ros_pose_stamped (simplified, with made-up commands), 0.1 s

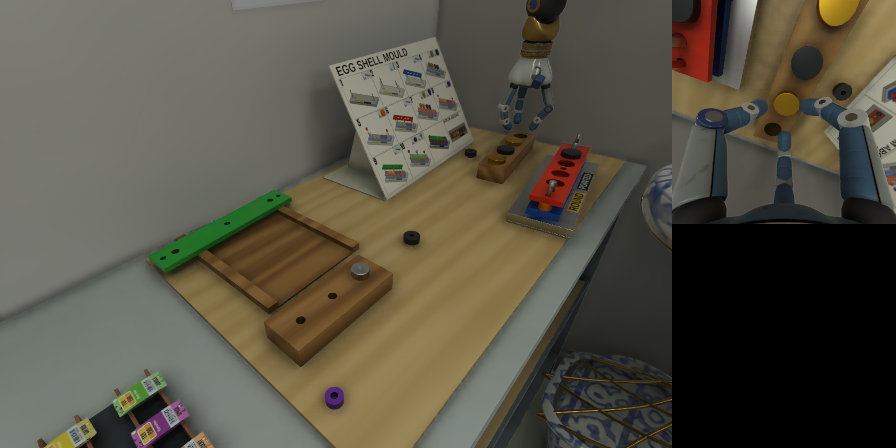R 517 -88 104, -1 0 -100, 100 -1 -1, 44, tips 0 -30 147, 27 15 147, -26 16 147. Base. Camera 204 861 425, 60 -58 -55, -72 -69 -5
pose: {position: {x: 0.5172, y: -0.0877, z: 0.1042}, orientation: {x: -0.710, y: -0.705, z: 0.002, w: 0.003}}
gripper: {position: 0.0443}
thumb: {thumb_x: 0.0000, thumb_y: -0.0298, thumb_z: 0.1466}
index: {index_x: 0.0265, index_y: 0.0150, index_z: 0.1467}
middle: {middle_x: -0.0258, middle_y: 0.0156, middle_z: 0.1467}
base: {forward: 0.0000, left: 0.0000, turn_left: 0.000}

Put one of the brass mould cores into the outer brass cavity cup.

pose: {position: {x: 0.5226, y: -0.0898, z: 0.1035}, orientation: {x: -0.713, y: -0.701, z: -0.002, w: -0.001}}
gripper: {position: 0.0444}
thumb: {thumb_x: 0.0000, thumb_y: -0.0294, thumb_z: 0.1465}
index: {index_x: 0.0267, index_y: 0.0150, index_z: 0.1467}
middle: {middle_x: -0.0254, middle_y: 0.0159, middle_z: 0.1467}
base: {forward: 0.0001, left: 0.0000, turn_left: 0.000}
